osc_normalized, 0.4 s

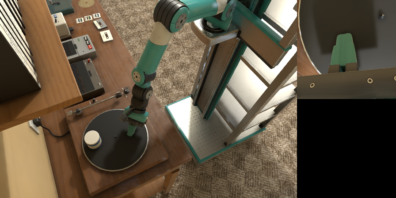R 781 156 896, 50 44 -75, 65 -76 0, 0. Camera 883 533 1752, -24 -49 -84, -90 43 0

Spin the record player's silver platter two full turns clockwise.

[0.001, 0.002, -0.011, 0.000, 0.000, 0.000, 0.99]
